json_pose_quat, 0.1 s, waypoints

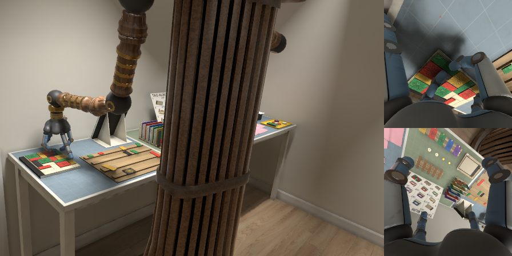R 534 -402 1246, 0 0 -100, 0 100 0, 195, tips 0 -110 179, 109 0 179, 0 109 179, -109 0 179. L 608 402 823, -3 -1 -100, 24 -97 0, 16, tips 0 17 163, 143 0 160, 0 -18 163, -143 0 160. Base. Camera -936 681 1470, 77 -56 -29, -56 -82 11
{"right": {"position": [0.534, -0.402, 1.246], "rotation": [0.001, 0.000, -1.000, -0.001], "gripper": 0.195, "thumb": [0.000, -0.110, 0.179], "index": [0.109, 0.000, 0.179], "middle": [0.000, 0.109, 0.179], "ring": [-0.109, 0.000, 0.179]}, "left": {"position": [0.608, 0.402, 0.823], "rotation": [0.004, 0.993, 0.120, -0.016], "gripper": 0.016, "thumb": [0.000, 0.017, 0.163], "index": [0.143, 0.000, 0.160], "middle": [0.000, -0.018, 0.163], "ring": [-0.143, 0.000, 0.160]}, "base": [0.000, 0.000, 0.000]}

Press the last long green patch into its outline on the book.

{"right": {"rotation": [0.000, 0.000, -1.000, 0.000]}, "left": {"position": [0.613, 0.403, 0.818], "gripper": 0.005, "thumb": [0.000, 0.012, 0.163], "index": [0.145, 0.000, 0.158], "middle": [0.000, -0.013, 0.163], "ring": [-0.146, 0.000, 0.157]}, "base": [0.000, -0.001, 0.000]}
